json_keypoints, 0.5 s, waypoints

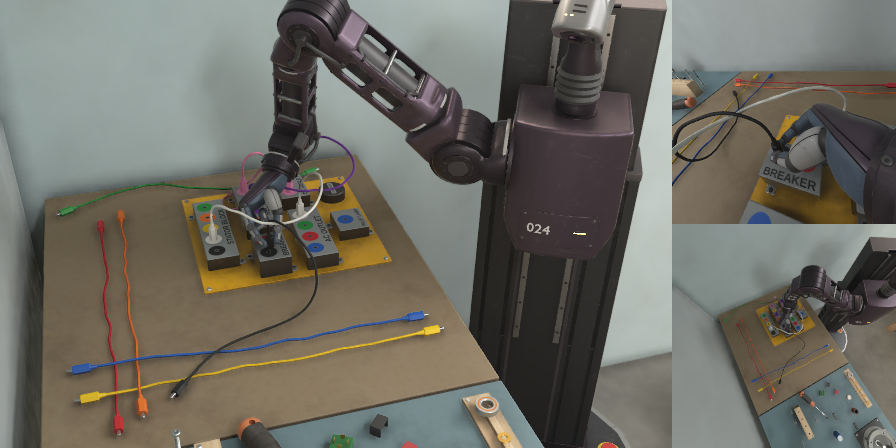R 180 -456 58, 58 44 -69, 50 -86 -12, 2, tips 13 29 104, 13 49 105, 5 38 53, -8 35 47, -19 35 43. Base. Camera 1254 -65 829, -81 -21 -55, -24 97 -1
{"arm": {"points": [110.2, -509.0, 140.3, 174.6, -447.2, 59.3, 185.4, -465.6, 56.7], "thumb": [13.1, 29.3, 104.4], "index": [13.4, 48.5, 105.3], "middle": [5.5, 38.3, 52.9], "ring": [-8.1, 35.5, 47.5], "little": [-18.7, 35.2, 43.1]}, "base": [0.0, 0.0, 0.000]}

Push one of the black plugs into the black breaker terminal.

{"arm": {"points": [110.2, -509.0, 134.6, 174.9, -448.0, 53.3, 184.9, -465.2, 50.9], "thumb": [13.4, 51.2, 95.4], "index": [16.8, 27.9, 95.9], "middle": [5.4, 38.3, 52.8], "ring": [-8.2, 35.5, 47.4], "little": [-18.4, 35.3, 43.0]}, "base": [0.1, 0.2, 0.000]}
